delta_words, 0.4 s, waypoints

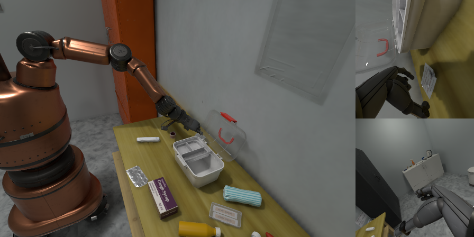R -517 229 287, 93 29 -24, -28 11 -95, 81, tips 13 -10 103, 18 89 104, 3 90 105, -11 90 102. L 102 544 734, 30 82 49, -86 0 52, 41, tips 13 -3 98, 13 -76 99, 5 -37 63, -8 -34 56. Camera 589, 2 54 84, 100 -3 0

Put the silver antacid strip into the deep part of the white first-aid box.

R right 0 L right 10 down 28 near 19 tipaway 0 open 1t501499500i500500500m500500500r500500500
